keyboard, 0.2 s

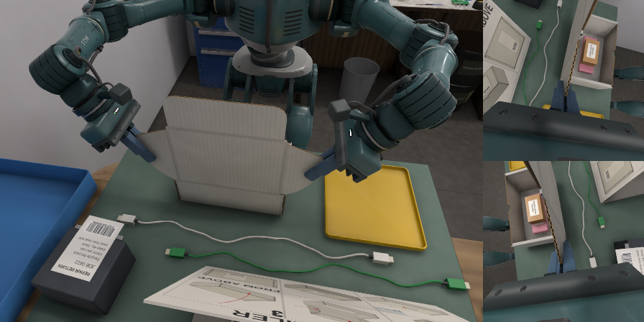R -187 436 419, 52 85 -9, -17 0 -99, 2. L 125 427 362, -58 81 9, 17 1 99, 2. Base. Camera 585, -1 74 67, 100 1 0

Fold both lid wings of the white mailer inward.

-
